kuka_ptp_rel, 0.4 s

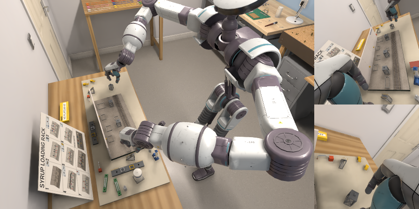R joints 103 66 -114 118 39 -79 109, 627 -396 965, 3 -3 -100, 72 -69 4, 21, tips 22 29 153, 23 87 154, 9 54 92. L joints 122 65 -120 110 104 -40 -18, 639 259 1082, 0 0 -100, -57 82 0, 18, tips 22 -31 153, 23 -85 155, 9 -54 93. Torso joints 543. Base. Camera 691 805 1958, -21 -64 -74, -95 32 -1

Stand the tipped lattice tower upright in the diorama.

R: PTP_REL {A1 -1.11, A2 -3.46, A3 -0.16, A4 -3.74, A5 0.25, A6 1.19, A7 0.85}
R: GRIP(20.8)
L: PTP_REL {A1 -0.14, A2 -0.05, A3 0.00, A4 -0.15, A5 0.13, A6 0.04, A7 -0.17}
L: GRIP(18.5)
